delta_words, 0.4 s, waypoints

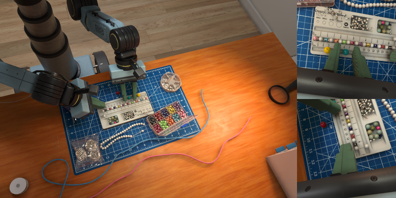R -81 691 291, 56 81 16, 28 0 -96, 0. L 15 688 328, 12 87 -48, -96 -1 -27, 24. Camera 717, 11 90 42, 99 -12 0

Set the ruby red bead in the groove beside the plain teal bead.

R left 1 down 3 tipaway 0 open 1 L left 7 up 11 away 3 ccw 1
